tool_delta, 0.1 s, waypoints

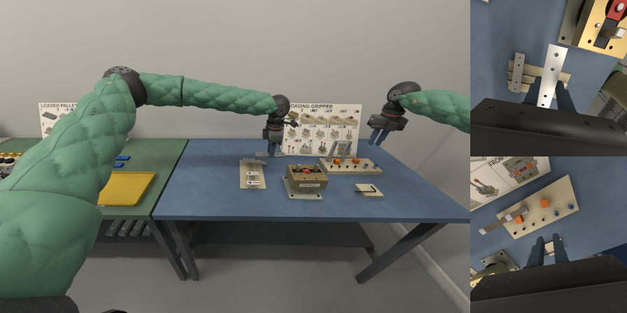R 628 364 611, 0 100 0, 97 0 -23, 18. L 159 401 585, 0 100 0, 0 0 -100, 29. Base. Camera 545, 0 58 81, 100 0 0

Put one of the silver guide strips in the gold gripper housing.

R500500500500501500500 L573553469500500499471 B500501500
